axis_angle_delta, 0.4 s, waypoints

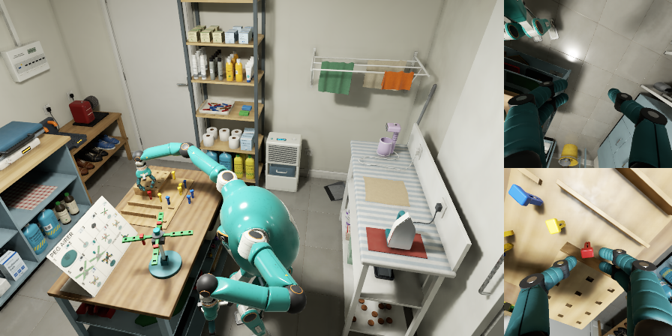R 516 -594 936, -1 1 -100, 99 11 -1, 32, tips 0 -25 146, 12 24 146, -12 24 146. L 295 465 1042, 1 1 -100, 16 99 1, 59, tips 0 39 145, 12 -37 146, -12 -37 146. Base. Camera 322 1119 2201, -23 -78 -58, -96 29 -2

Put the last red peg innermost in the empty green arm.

right position: 0.0 -0.7 -0.2; rotation: -0.16 0.02 -0.99 3.2; gripper: 3.3; thumb: 0.0 0.0 0.0; index: 0.0 0.0 0.0; middle: 0.0 0.0 0.0
left position: 0.0 0.0 0.0; gripper: 6.0; thumb: 0.0 0.0 0.0; index: 0.0 0.0 0.0; middle: 0.0 0.0 0.0
base: 0.0 0.0 0.0
